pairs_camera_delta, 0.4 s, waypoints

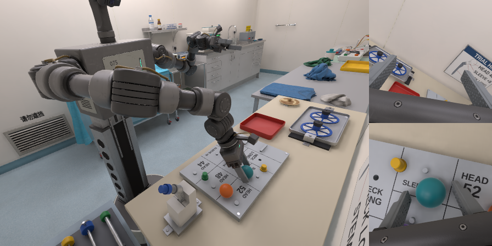R 218 172 606, 51 81 28, -35 49 -80, 70. L 262 -404 880, 73 36 -58, -64 9 -76, 110. Base. Camera 489, -7 -86 -50

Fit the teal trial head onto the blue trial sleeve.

R: position x=+0 y=+0 z=+0 rotation rx=+0.2 ry=+0.2 rz=-0.4 grip=-39 | L: position x=+0 y=+0 z=+0 | base forward=+0 left=+0 turn_left=+0.0
